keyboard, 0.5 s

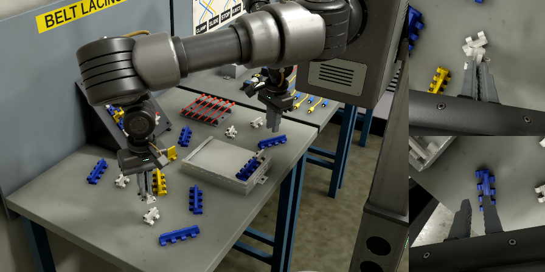R 209 735 1201, 0 100 0, -51 0 86, 18. L -146 725 884, -1 100 0, -91 -1 -42, 5. Base. Camera 815, 0 54 84, 100 0 0

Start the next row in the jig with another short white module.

R> d7 f15 w18 e4 L> d113 w71 e28 x5
